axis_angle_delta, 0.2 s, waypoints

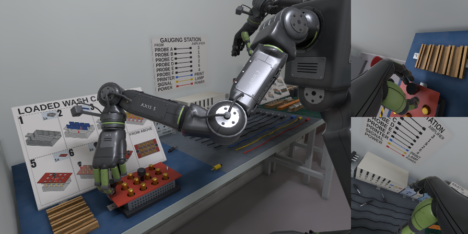R 424 51 363, 0 0 -100, 100 0 0, 96, tips 15 -12 123, 21 106 124, 4 106 125, -13 107 122, -28 104 102. L 97 726 76, 16 -8 -98, 88 -44 18, 36, tips 15 -21 124, 24 -72 125, 6 -72 125, -10 -40 66, -21 -39 60. Base. Camera -444 750 394, 89 -36 -29, -39 -92 -6

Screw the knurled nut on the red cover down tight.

right position: 0.0 0.0 0.0
left position: -0.1 0.1 0.0; rotation: 0.55 0.45 -0.70 0.7; gripper: 2.7; thumb: 0.0 -0.4 0.0; index: 0.0 0.5 0.0; middle: 0.0 0.4 0.0; ring: 0.0 0.0 0.0; little: 0.1 -0.1 -0.1
base: 0.0 0.0 0.0
